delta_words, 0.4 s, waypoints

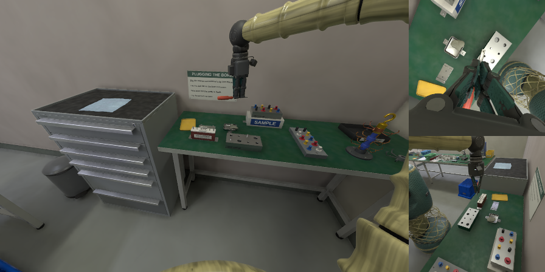R 165 208 650, 11 99 1, 12 0 -99, 4. Base. Camera 466, 0 57 82, 100 0 0

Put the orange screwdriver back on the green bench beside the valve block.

R right 106 down 58 near 28 ccw 37 tipright 1 close 3
